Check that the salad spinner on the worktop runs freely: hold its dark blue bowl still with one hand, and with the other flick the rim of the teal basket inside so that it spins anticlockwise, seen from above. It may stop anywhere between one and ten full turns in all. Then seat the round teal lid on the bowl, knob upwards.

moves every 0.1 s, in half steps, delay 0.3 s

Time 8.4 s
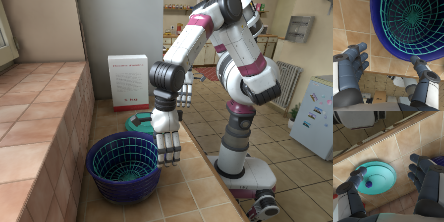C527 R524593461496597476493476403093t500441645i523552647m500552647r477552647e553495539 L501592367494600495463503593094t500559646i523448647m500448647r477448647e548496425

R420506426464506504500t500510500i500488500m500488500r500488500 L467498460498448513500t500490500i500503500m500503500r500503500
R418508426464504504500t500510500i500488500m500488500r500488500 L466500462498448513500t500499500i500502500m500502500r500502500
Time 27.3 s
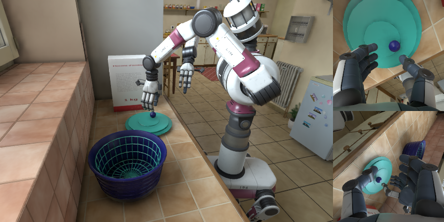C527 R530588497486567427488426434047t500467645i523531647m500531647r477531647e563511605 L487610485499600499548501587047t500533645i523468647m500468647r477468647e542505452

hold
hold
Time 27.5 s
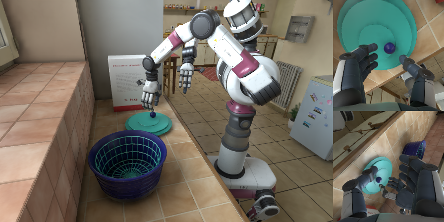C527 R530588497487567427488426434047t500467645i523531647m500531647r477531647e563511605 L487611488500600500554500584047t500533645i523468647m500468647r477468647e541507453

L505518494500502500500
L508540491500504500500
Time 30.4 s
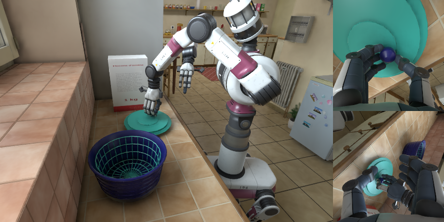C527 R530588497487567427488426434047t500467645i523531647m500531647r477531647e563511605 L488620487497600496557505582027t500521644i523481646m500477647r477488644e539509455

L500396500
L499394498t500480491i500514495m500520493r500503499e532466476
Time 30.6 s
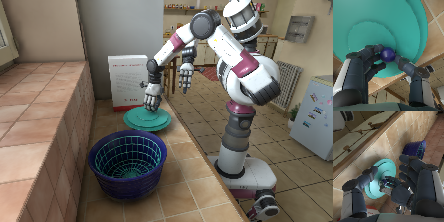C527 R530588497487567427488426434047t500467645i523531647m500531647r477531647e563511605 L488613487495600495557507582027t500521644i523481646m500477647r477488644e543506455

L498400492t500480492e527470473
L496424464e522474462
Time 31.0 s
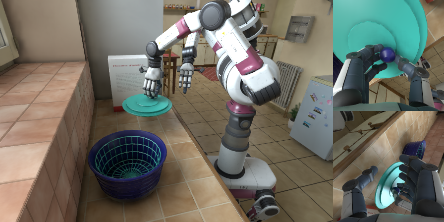C527 R530588497487567427488426434047t500467645i523531647m500531647r477531647e563511605 L488592487495600495557507582026t500520644i523481646m500477647r477492643e550498450

L491498398e508486437
L490506397e504490436
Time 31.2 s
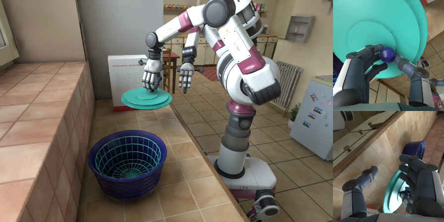C527 R530588497487567427488426434047t500467645i523531647m500531647r477531647e563511605 L488583484495600495557507582026t500520644i523481646m500477647r477493642e552495447

L490504397e506492436
L491504394e506496438
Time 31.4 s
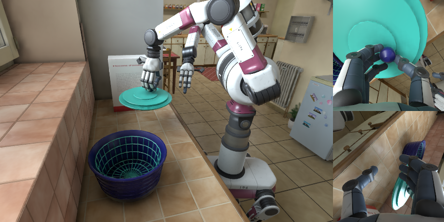C527 R530588497487567427488426434047t500467645i523531647m500531647r477531647e563511605 L487581475495600495557507582026t500520644i523481646m500477647r477493642e554493440

R500500500 L492506396e507500439
L490506397e507502439
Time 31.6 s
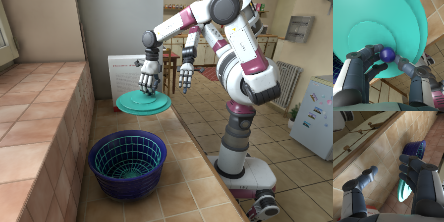C527 R530588497487567427488426434047t500467645i523531647m500531647r477531647e563511605 L486581461495600495557507582026t500520644i523481646m500477647r477493642e554491429

L490506397e507504439
L492504396e508506441
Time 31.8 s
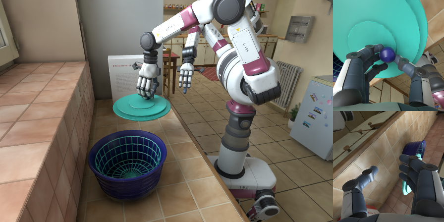C527 R530588497487567427488426434047t500467645i523531647m500531647r477531647e563511605 L485582452495600495557507582026t500520644i523481646m500477647r477493642e554491426

L492504396e508510443
L490504397e506512444
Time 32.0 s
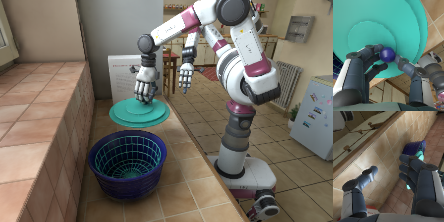C527 R530588497487567427488426434047t500467645i523531647m500531647r477531647e563511605 L484583441495600495557507582026t500520644i523481646m500477647r477493642e555492419

L490506397
L492506396
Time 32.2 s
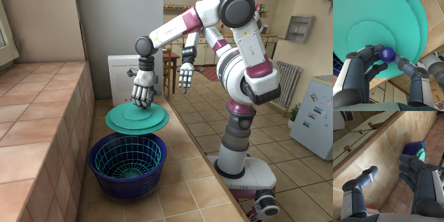C527 R530588497487567427488426434047t500467645i523531647m500531647r477531647e563511605 L483583430495600495557506582026t500520644i523481646m500477647r477493642e556492413

L491506398
L492504411
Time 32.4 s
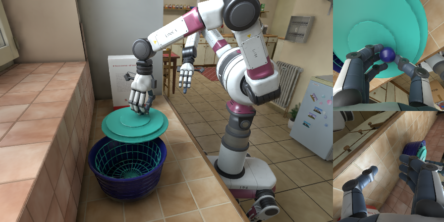C527 R530588497487567427488426434047t500467645i523531647m500531647r477531647e563511605 L482584419496600495557507582026t500520644i523481646m500477647r477493642e556494406

L494502425e505518461
L496500445
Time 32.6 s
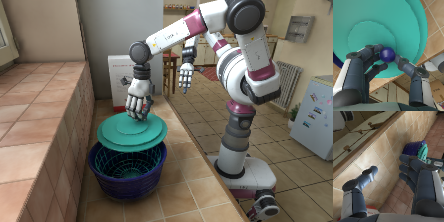C527 R530588497487567427488426434047t500467645i523531647m500531647r477531647e563511605 L481585408495600495557507582026t500520644i523481646m500477647r477493642e557496401

L497500463
L497500482
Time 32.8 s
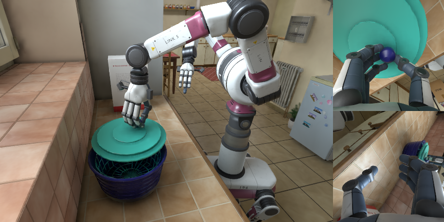C527 R530588497487567427488426434047t500467645i523531647m500531647r477531647e563511605 L480585398496600495557506582026t500520644i523481646m500477647r477493642e557498396

Lt500481493i500515495m500521492
L500498500
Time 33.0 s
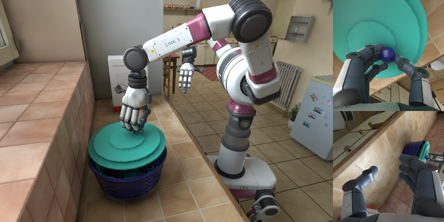C527 R530588497487567427488426434047t500467645i523531647m500531647r477531647e563511605 L480586392496600495557506582026t500520644i523481646m500477647r477493642e557500392

L500498500499502502500
hold
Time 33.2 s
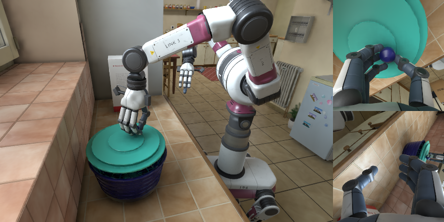C527 R530588497487567427488426434047t500467645i523531647m500531647r477531647e563511605 L480586389496600495557507582026t500520644i523481646m500477647r477493642e557500391

hold
L501500502
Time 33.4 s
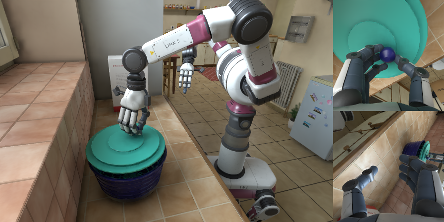C527 R530588497487567427488426434047t500467645i523531647m500531647r477531647e563511605 L480586389496600495557507582026t500520644i523481646m500477647r477493642e557500391

L502504501499500498500
L503508503
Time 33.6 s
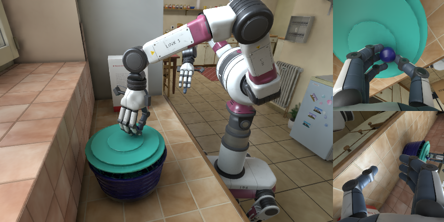C527 R530588497487567427488426434047t500467645i523531647m500531647r477531647e563511605 L480586389495600494557508582026t500520644i523481646m500477647r477493642e557500391

L503510503
L503510503499498498500
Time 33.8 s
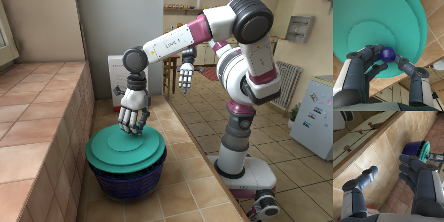C527 R530588497487567427488426434047t500467645i523531647m500531647r477531647e563511605 L480586389495600494557508582026t500520644i523481646m500477647r477493642e557500391

L502510501
L500510500500500500500
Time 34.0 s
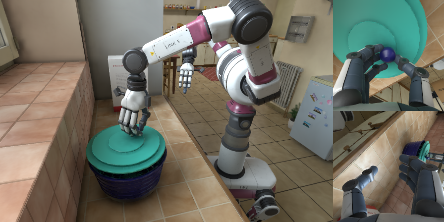C527 R530588497487567427488426434047t500467645i523531647m500531647r477531647e563511605 L480587389496600494557507582026t500520644i523481646m500477647r477493642e557500391

L500512500
L500510500
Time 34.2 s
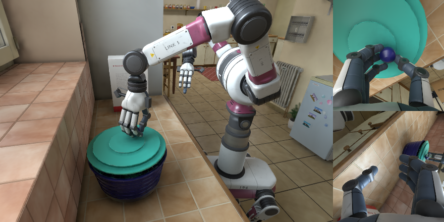C527 R530588497487567427488426434047t500467645i523531647m500531647r477531647e563511605 L480588390496600494557507582026t500520644i523481646m500477647r477493642e556500392

L500510500
L500510500
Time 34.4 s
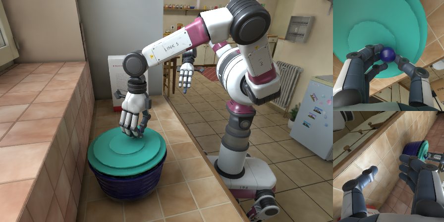C527 R530588497487567427488426434047t500467645i523531647m500531647r477531647e563511605 L480590390497600494557507582026t500520644i523481646m500477647r477493642e556501392

L502510499
L500510500
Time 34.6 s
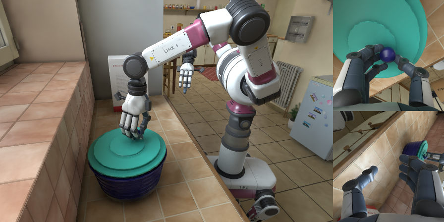C527 R530588497487567427488426434047t500467645i523531647m500531647r477531647e563511605 L480591390497600494557506582026t500520644i523481646m500477647r477493642e555501392

L500510500
L500512500
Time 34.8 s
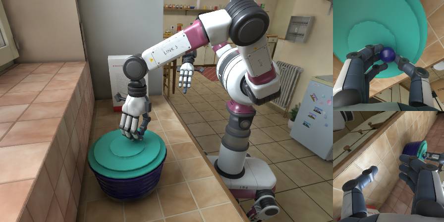C527 R530588497487567427488426434047t500467645i523531647m500531647r477531647e563511605 L480592390497600494557506582026t500520644i523481646m500477647r477493642e555501391

L500514500
L498500501500500500500
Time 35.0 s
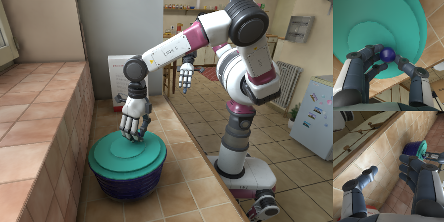C527 R530588497487567427488426434047t500467645i523531647m500531647r477531647e563511605 L480593390496600494557507582026t500520644i523481646m500477647r477493642e555502391

L500500500
hold
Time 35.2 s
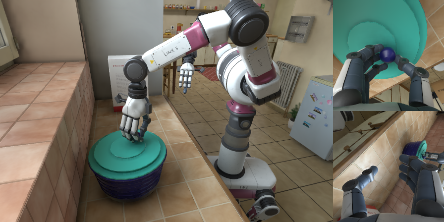C527 R531588497486567427488426434047t500467645i523531647m500531647r477531647e563511605 L480593390496600494557507582026t500520644i523481646m500477647r477493642e555502391

hold
hold
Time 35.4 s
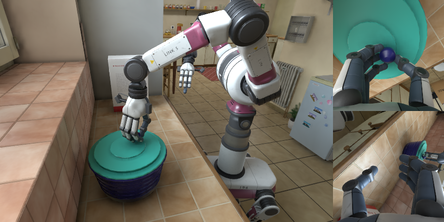C527 R530588497487567427488426434047t500467645i523531647m500531647r477531647e563511605 L480593390496600494557507582026t500520644i523481646m500477647r477493642e555502391

hold
L500500500
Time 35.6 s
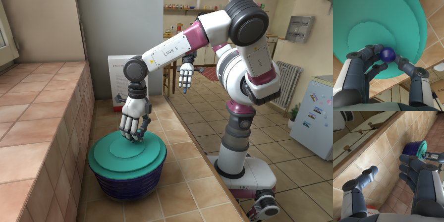C527 R530588497487567427488426434047t500467645i523531647m500531647r477531647e563511605 L480593390496600495557507582026t500520644i523481646m500477647r477493642e555502392

hold
hold
hold
L500498500
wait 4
L500500500t500490497i500507498m500511497
Lt500499500i500501500m500501500
Lt500502500i500499500m500498500r500498500
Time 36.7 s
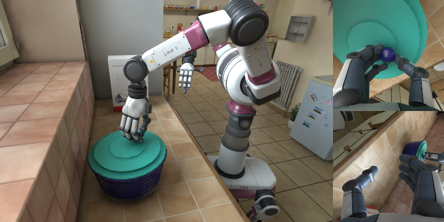C527 R530588497487567427488426434047t500467645i523531647m500531647r477531647e563511605 L480593390496600495557507582027t500521644i523481647m500476647r477493642e555502392

Lt500503500i500497500m500497500r500497501
Lt500504500i500496500m500497500r500495501
Lt500508500i500491499m500493499r500486502
Lt500509500i500491499m500495499r500483502
Lt500506500i500494500m500497499r500484503
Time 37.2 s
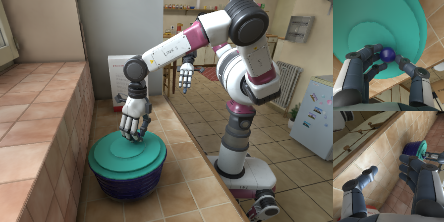C527 R530588497487567427488426434047t500467645i523531647m500531647r477531647e563511605 L480593390496600494557507582031t500523645i523479647m500474647r477491643e555502392

hold
Lr500494501
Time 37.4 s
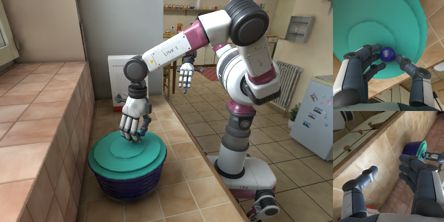C527 R530588497487567427488426434047t500467645i523531647m500531647r477531647e563511605 L480593390496600494557507582038t500526645i523474647m500471647r477485644e555502392

L500496500t500508500i500492500m500493500r500489501
L501488502t500509500m500492500
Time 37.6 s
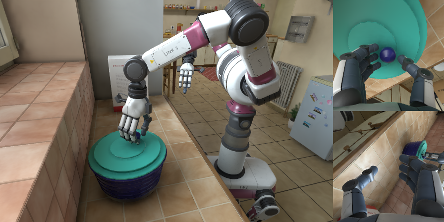C527 R530588497487567427488426434047t500467645i523531647m500531647r477531647e563511605 L480593390496600494557507582044t500531645i523470646m500469647r477475645e555501392

L501476502501500498500m500493500
L502462501r500496500
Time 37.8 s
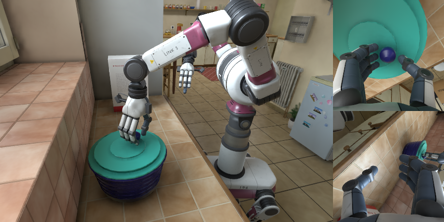C527 R530588497487567427488426434047t500467645i523531647m500531647r477531647e563511605 L480593390496600494557507582044t500531645i523470647m500469646r477472646e555501392

L502450501500500500500
L501438504
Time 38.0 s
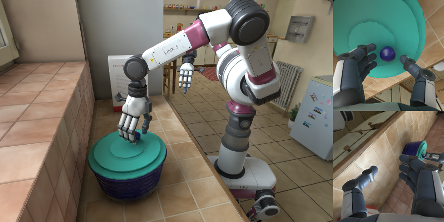C527 R530588497487567427488426434047t500467645i523531647m500531647r477531647e563511605 L480591390496600494557507582055t500536645i523464647m500464647r477465647e555501392

L502436506
L501442504
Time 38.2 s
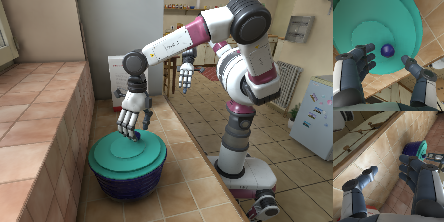C527 R530588497487567427488426434047t500467645i523531647m500531647r477531647e563511605 L481587390497600495557506582059t500539645i523463647m500462646r477463647e556500392

L502456501
L501468502e506496498
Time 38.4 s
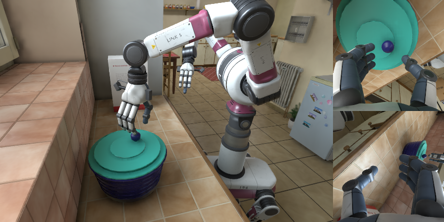C527 R530588497487567427488426434047t500467645i523531647m500531647r477531647e563511605 L481580391496600495557506582060t500539645i523463646m500462646r477462647e558498393

L501482502
L499492498
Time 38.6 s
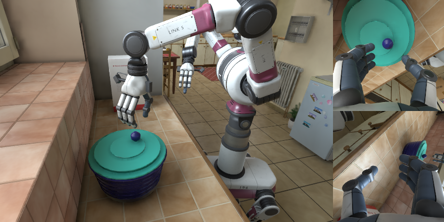C527 R530588497487567427488426434047t500467645i523531647m500531647r477531647e563511605 L481573391496600495557506582060t500539645i523463646m500462646r477462647e561496394

hold
L500500500
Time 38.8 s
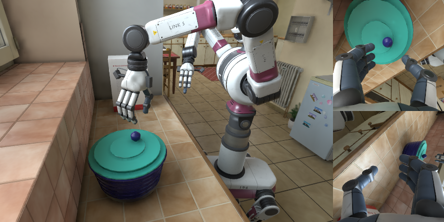C527 R530588497487567427488426434047t500467645i523531647m500531647r477531647e563511605 L481571391496600495557506582060t500539645i523463646m500462646r477462647e561496394

hold
hold
